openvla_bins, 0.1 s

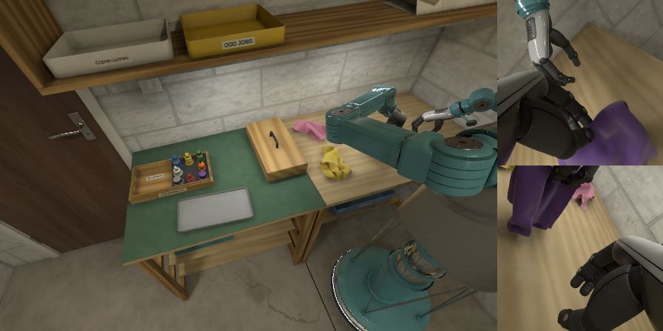R 787 -146 1019, 6 66 75, -82 -39 41, 30, tips 15 24 124, 21 69 125, 4 69 125. L 606 -141 972, 6 66 75, -96 24 -13, 0, tips 16 -44 122, 22 -58 125, 5 -56 123. Base. Camera 1609, -6 -66 -75

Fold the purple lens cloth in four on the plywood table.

128 128 128 128 128 128 81 128 128 128 128 128 128 128 128 128 128 127 127 128 128 128 0 128 128 128 128 128 128 128 128 128 128 128 128
